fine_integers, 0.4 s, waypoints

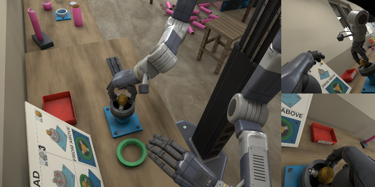R 428 -5 134, 1 0 -100, 83 -56 1, 45, tips 15 17 125, 24 77 125, 6 77 125, -10 40 66, -21 39 59. L 388 281 205, 32 -69 -66, -44 51 -74, 96, tips 15 26 114, 21 -121 115, 4 -121 116, -13 -121 112, -29 -118 92. Base. Camera 578 496 761, -26 -61 -75, -94 33 6
42767,-530,13400,27724,14736,119,4504,1520,1677,12454,2368,7654,12521,638,7707,12532,-988,4007,6602,-2149,3922,5948,38773,28078,20535,-8440,26362,-12540,9600,1492,2612,11446,2111,-12081,11505,412,-12108,11619,-1275,-12118,11232,-2864,-11755,9175,0,0,0

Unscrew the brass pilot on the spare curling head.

42703,-490,13423,30541,7371,20,4512,1506,1632,12446,2372,7673,12523,649,7701,12480,-1005,4010,6632,-2106,3923,6023,38763,28129,20522,-8436,26359,-12551,9600,1510,2699,11395,2159,-12111,11462,414,-12116,11616,-1279,-12131,11227,-2862,-11804,9217,9,4,2
